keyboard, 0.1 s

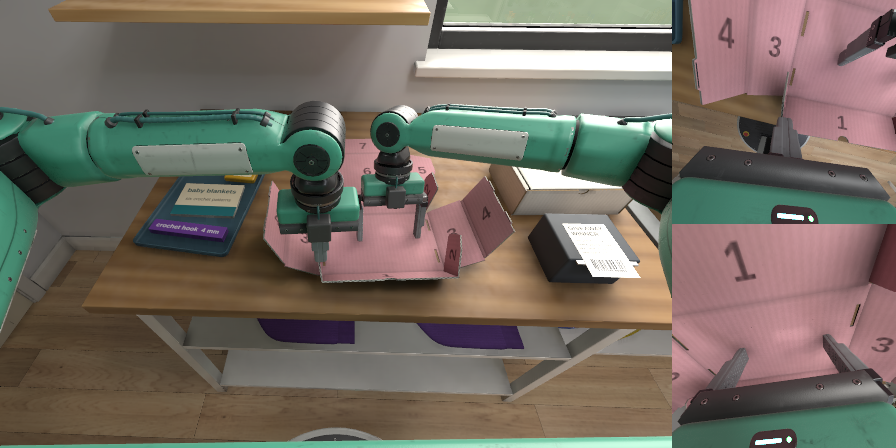R 107 501 416, 2 94 -33, 100 0 6, 108. L -25 424 309, 0 100 -5, 100 0 6, 0. Base. Head -1 49. Camera 519, 0 75 66, 100 0 0

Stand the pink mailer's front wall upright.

L> f1 w9 k1
